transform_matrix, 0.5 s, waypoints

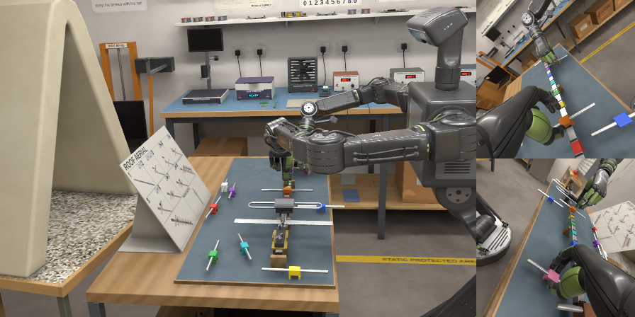R 417 -401 38, 0 1 -100, 26 97 0, 21, tips 15 29 125, 24 66 125, 6 65 125, -10 40 66, -21 39 59. L 473 -90 106, -1 -2 -100, -3 100 -2, 32, tips 15 -23 124, 23 -70 125, 6 -70 125, -10 -40 66, -21 -39 60. Base. Camera 378 1431 683, 15 -94 -31, -99 -14 -5
right matrix: -0.966 0.259 -0.005 0.417 0.259 0.966 0.006 -0.401 0.006 0.005 -1.000 0.038; gripper: 0.021; thumb: 0.015 0.029 0.125; index: 0.024 0.066 0.125; middle: 0.006 0.065 0.125; ring: -0.010 0.040 0.066; little: -0.021 0.039 0.059
left matrix: -1.000 -0.027 -0.008 0.473 -0.027 1.000 -0.016 -0.090 0.008 -0.015 -1.000 0.106; gripper: 0.032; thumb: 0.015 -0.023 0.124; index: 0.023 -0.070 0.125; middle: 0.006 -0.070 0.125; ring: -0.010 -0.040 0.066; little: -0.021 -0.039 0.060
base: 0.000 0.000 0.000

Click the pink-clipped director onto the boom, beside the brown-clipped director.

right matrix: -0.964 0.267 -0.017 0.417 0.267 0.964 0.005 -0.401 0.018 0.001 -1.000 0.039; gripper: 0.001; thumb: 0.016 0.047 0.120; index: 0.022 0.057 0.124; middle: 0.006 0.057 0.123; ring: -0.010 0.041 0.064; little: -0.021 0.039 0.057
left matrix: -1.000 -0.027 -0.011 0.473 -0.027 1.000 -0.012 -0.090 0.011 -0.011 -1.000 0.106; little: -0.021 -0.039 0.059
